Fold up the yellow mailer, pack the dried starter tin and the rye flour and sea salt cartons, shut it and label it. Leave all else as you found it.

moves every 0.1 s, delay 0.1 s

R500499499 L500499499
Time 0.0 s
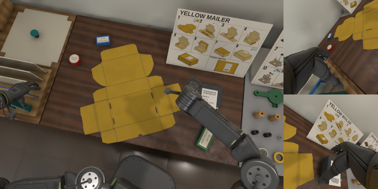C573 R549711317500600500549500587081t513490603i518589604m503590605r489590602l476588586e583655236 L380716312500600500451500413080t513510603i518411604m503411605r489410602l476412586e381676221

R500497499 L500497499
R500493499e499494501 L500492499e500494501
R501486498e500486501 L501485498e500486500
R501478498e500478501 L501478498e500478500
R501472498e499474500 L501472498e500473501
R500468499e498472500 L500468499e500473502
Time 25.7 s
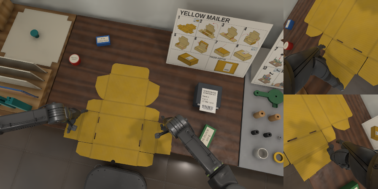C573 R530742274508587452487549586000t536568575i522620581m505530561r493528554l483529551e568671213 L420744288478587455461450423073t513511603i523380581m504470561r492472554l483471551e356666262

R492504495 L485499512
L493499505499499501500
hold
hold
hold
R499508499 L500508498
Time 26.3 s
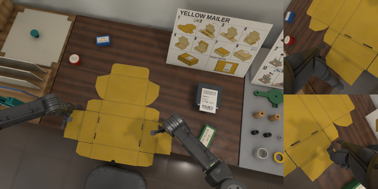C573 R527743273504584446495554584000t536568575i522620581m505530561r493528554l483529551e567671216 L415743293478584451464446424073t513511603i523380581m504470561r492472554l483471551e355665261

R499516498 L500515498e506505503
R499520498 L500520498e508507504
R500519498500501500500 L500519498
R500516499 L500515498
R500512499 L499511498
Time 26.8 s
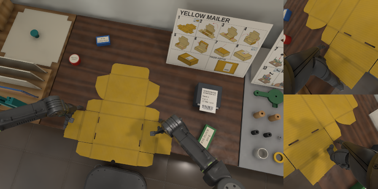C573 R527749273504584446495555584000t536568575i522620581m505530561r493528554l483529551e565674217 L415749293477584451464446424073t513511603i523380581m504470561r492472554l483471551e357667262

R499507498 L499506499
hold
Ri501500500 Li499501502
R500501500i502499501 L500501500499500501500i499504505
Ri503498502 Li498505507
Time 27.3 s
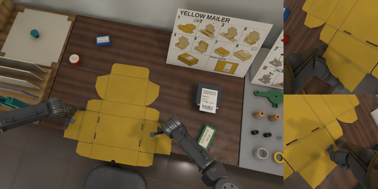C573 R527752272503584446495554584000t536568575i521621580m505530561r493528554l483529551e565675217 L415752292478585452464447423073t513511603i523379581m504470561r492472554l483471551e357668262

Ri504497503
R500501498i504497503
R498501492499500500500i504497504 L498502498499502501500i499502502
R497502484499501500500 L497502499498503501500i500497496
R495502479499502500500i501497504 L497502499498504501500i500495493
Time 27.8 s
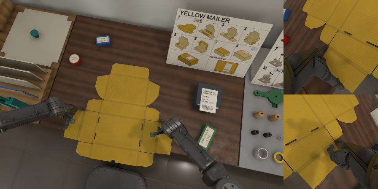C573 R527752272503585447495553585000t536568575i524621581m505530561r493528554l483529551e565675216 L415752293478585452464447423072t513511603i522382584m504470561r492472554l483471551e358668262

R495500478498504500500i498495505 L498501499498503501500
R496491485i496497503 L498494498i500495493
R499480492498501500500i494500500 L499485495499501501500i501495493
R502467501501497500500i494500499 L503477489501501500500i501495493
R506461505504493500500i499501498 L508474482503502499500i501497496
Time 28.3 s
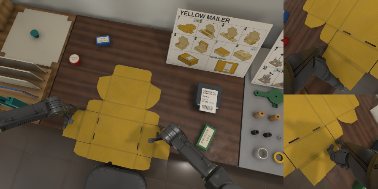C573 R525750266501584446499554584000t536568575i522619583m505530561r493528554l483529551e568674212 L414750292475584452461446425074t513511603i522378580m504470561r492472554l483471551e357667262

R511465510507488499500i502500499 L519484475505503497500i500501501
R514476513509484499500i504501499 L529496471507504495500i500503504
R516485517511482500500 L537506469509505494500i500504505
R516491518511481500500 L539510468509506493500e512513505
R517493519512481500500 L540510468510506493500e515515506
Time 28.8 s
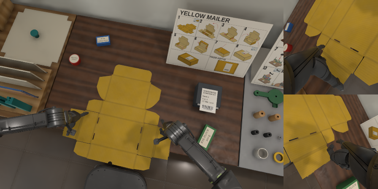C573 R530737271510590457483544588000t536568575i522620581m505530561r493528554l483529551e571668209 L423745283477589461455455423074t513511603i523378580m504470561r492472554l483471551e355667261

R516494519512481499500 L539510467510506493500e518518506
R516493520512481499500 L539509468510505493500e520521506
R516493521512481499500 L539510469510505493500
R515493522512481500500 L538510470509505493500
R514493522512482500500 L536510472509505493500
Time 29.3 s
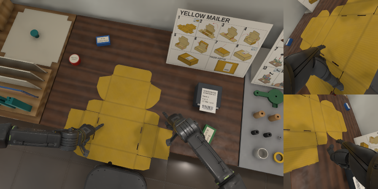C573 R538734280521595478457529586000t536568575i523620581m505530561r493528554l483529551e573667207 L441750269484596477444472422073t513511603i523379581m504470561r492472554l483471551e363675263

R513494521511483500500 L527512478507504495500
R510494518509486499500 L518513485505503497500
R506496511506491499500e499497504 L508510493
R502498505 L503505497
L500501499500500499500
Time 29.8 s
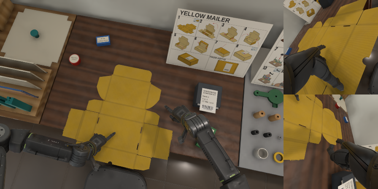C573 R544732290524597497438518577000t536568575i523620581m505530561r493528554l483529551e573666207 L452755261489599487438483423073t513511603i523379581m504470561r492472554l483471551e371685263

hold
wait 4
L499500500
hold
hold
hold
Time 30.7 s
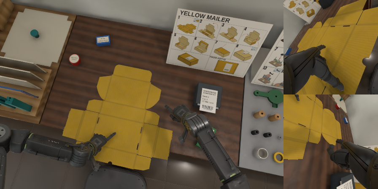C573 R544732290524597498437517576000t536568575i523620581m505530561r493528554l483529551e573666207 L452756261490599487438483423073t513511603i523379581m504470561r492472554l483471551e371685263

R500501503502497502500 L500506499503499498500
R501504507505494503500 L500513499506499495500
R503508513508491505500 L500515499510499492500
R503510515509489506500 L499512498513500490500e490514486
R503509515509489506500 L499509497515501488500
R503507513508491505500 L498508497516502488500t501497501
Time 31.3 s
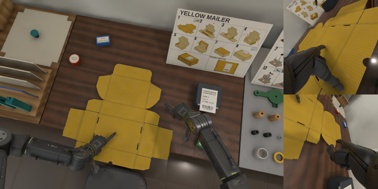C573 R544735295519598508430508571000t536568575i523620581m505530561r493528554l483529551e572668208 L453760262497600497438496422074t512512603i523379581m504470561r492472554l483471551e369689259

R501504509506495503500 L499507497514503489500t501496501
L499506498511503491500t502495502
L499504499507502494500
hold
R500499499 Lt501499500
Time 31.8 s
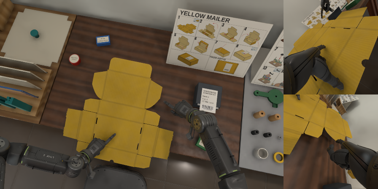C573 R545737299513598516424499565000t536568575i523620581m505530561r493528554l483529551e571671209 L453763262512598515436519425071t513509604i523379581m504470561r492472554l483471551e364694253

Lt500501500
Lt500502499
R499501500501499500500 Lt499503498
R499512505504497502500 Lt499500499
R497524511507495505500 Lt499497500
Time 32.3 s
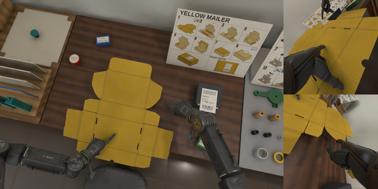C573 R545737299513598517424499565000t536568575i523620581m505530561r493528554l483529551e571671208 L453763262513598516437521426073t513511603i523379581m504470561r492472554l483471551e364695252

R492532516510493508500
R486532518511492510500 Lt499497501
R478525517511492511500
R471517514511492511500
R467510513510493511500 L500502500499500500500t500498501
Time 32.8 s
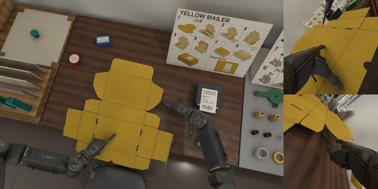C573 R541749306499595530419482556000t536568575i523620581m505530561r493528554l483529551e563684213 L453763262513598516437520425073t512510602i523379581m504470561r492472554l483471551e364695252

R466507512509493510500 L500504501t500497501
R467506512509494510500 L500503501499500501500t500496501
R470504510508495509500 L500502500499499501500t500495501
R479498505505497506500e489507506 L499501500495498505500i499502502
R488491500i500501500 L499500500490498508500i498503504
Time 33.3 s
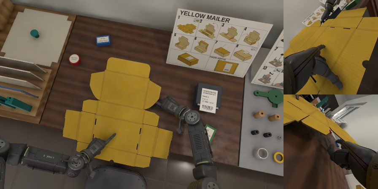C573 R526752312481589542418462543000t536568575i523620581m505530561r493528554l483529551e552695217 L453764262513598515437519425071t512508603i523378580m504470561r492472554l483471551e365695252

L499498500488498510500t500497501i497506506
R499497498 L500498499487498511500t499496501i496508509
R500502499 L499498499487498511500i495511512e514488517
R500504499 L499499500486498511500i495514513
R500505499i500503495 L498500500486498512500i496514514
